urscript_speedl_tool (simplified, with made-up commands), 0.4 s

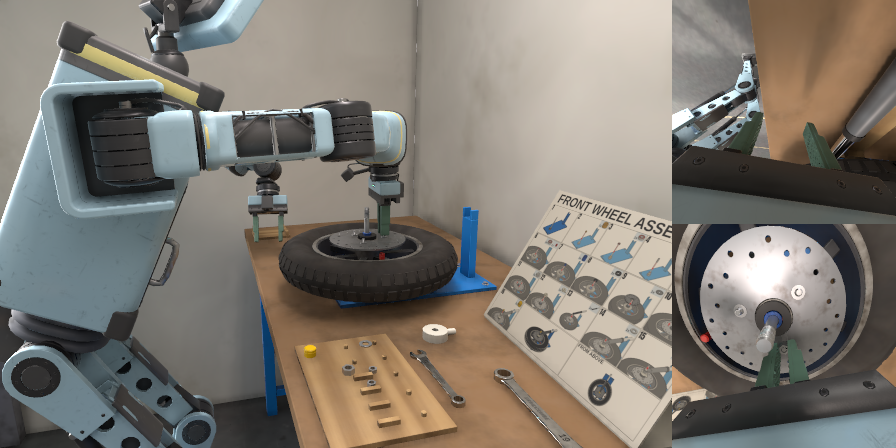R 108 298 1122, 0 100 0, -18 0 98, 12. L -201 379 1348, 2 91 -40, 100 1 7, 57. Base. Camera 449, 0 25 97, 100 2 0

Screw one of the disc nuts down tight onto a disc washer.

right: speedl(in_tool([0.000, -0.001, 0.001, 0.01, 0.00, 2.02]), a=5)
right: rq_move(255)
left: speedl(in_tool([0.000, 0.000, 0.000, 0.00, 0.00, 0.00]), a=5)
left: rq_move(123)
set_base([0.000, 0.000, 0.000])
